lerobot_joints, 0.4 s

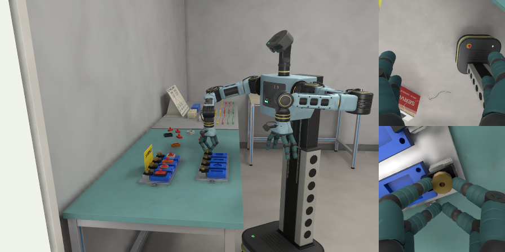R joints 74 38 -91 100 76 -82 116, 457 -124 61, 0 0 -100, 61 -80 0, 20, tips 18 -17 131, 19 19 131, -19 7 128, -19 -8 127. L joints 88 92 -83 119 -88 94 -63, 373 400 199, 0 0 -100, 0 -100 0, 112, tips 19 66 131, 19 -66 131, -19 -66 131, -19 66 131. Torso joints 767. Base. Camera 1151 1347 621, -35 -90 -25, -93 37 -3
{"right_j1.pos": 74.1, "right_j2.pos": 37.8, "right_j3.pos": -90.7, "right_j4.pos": 99.9, "right_j5.pos": 75.7, "right_j6.pos": -81.6, "right_j7.pos": 115.9, "right_grip.pos": 18, "right_thumb_x.pos": 18.5, "right_thumb_y.pos": -17.5, "right_thumb_z.pos": 130.8, "right_index_x.pos": 18.6, "right_index_y.pos": 18.9, "right_index_z.pos": 130.8, "right_middle_x.pos": -18.6, "right_middle_y.pos": 7.0, "right_middle_z.pos": 127.7, "right_ring_x.pos": -18.6, "right_ring_y.pos": -7.8, "right_ring_z.pos": 127.5, "left_j1.pos": 88.0, "left_j2.pos": 92.3, "left_j3.pos": -83.4, "left_j4.pos": 119.1, "left_j5.pos": -87.7, "left_j6.pos": 94.0, "left_j7.pos": -63.0, "left_grip.pos": 100, "left_thumb_x.pos": 18.6, "left_thumb_y.pos": 66.1, "left_thumb_z.pos": 131.0, "left_index_x.pos": 18.6, "left_index_y.pos": -66.1, "left_index_z.pos": 131.0, "left_middle_x.pos": -18.6, "left_middle_y.pos": -66.1, "left_middle_z.pos": 131.0, "left_ring_x.pos": -18.6, "left_ring_y.pos": 66.1, "left_ring_z.pos": 131.0, "t1.pos": 767.2, "forward.pos": 0.0, "left.pos": 0.0, "turn_left.pos": 0.0}

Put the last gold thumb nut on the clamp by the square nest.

{"right_j1.pos": 71.5, "right_j2.pos": 35.5, "right_j3.pos": -87.8, "right_j4.pos": 99.9, "right_j5.pos": 73.4, "right_j6.pos": -83.9, "right_j7.pos": 164.3, "right_grip.pos": 5, "right_thumb_x.pos": 18.3, "right_thumb_y.pos": -13.5, "right_thumb_z.pos": 129.8, "right_index_x.pos": 20.6, "right_index_y.pos": 12.0, "right_index_z.pos": 128.9, "right_middle_x.pos": -18.6, "right_middle_y.pos": 12.3, "right_middle_z.pos": 129.2, "right_ring_x.pos": -18.6, "right_ring_y.pos": -12.1, "right_ring_z.pos": 129.5, "left_j1.pos": 88.0, "left_j2.pos": 92.2, "left_j3.pos": -83.4, "left_j4.pos": 119.1, "left_j5.pos": -87.7, "left_j6.pos": 94.0, "left_j7.pos": -63.0, "left_grip.pos": 100, "left_thumb_x.pos": 18.6, "left_thumb_y.pos": 66.1, "left_thumb_z.pos": 131.0, "left_index_x.pos": 18.6, "left_index_y.pos": -66.1, "left_index_z.pos": 131.0, "left_middle_x.pos": -18.6, "left_middle_y.pos": -66.1, "left_middle_z.pos": 131.0, "left_ring_x.pos": -18.6, "left_ring_y.pos": 66.1, "left_ring_z.pos": 131.0, "t1.pos": 767.0, "forward.pos": 0.1, "left.pos": 0.2, "turn_left.pos": 0.0}
